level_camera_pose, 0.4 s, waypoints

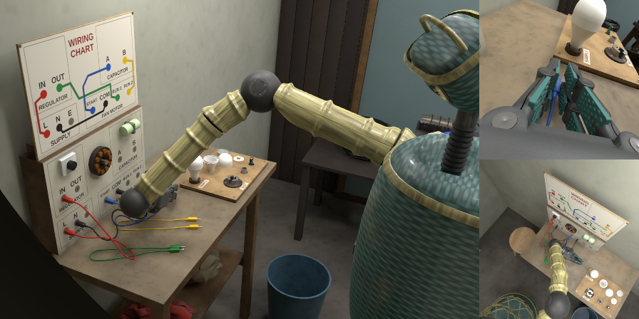R -189 865 1345, 33 37 87, 94 -1 -35, 11. Camera 907, 2 48 88, 100 -5 0
R453716586533537587594499465011

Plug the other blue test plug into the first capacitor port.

R454693586505545589599490500000
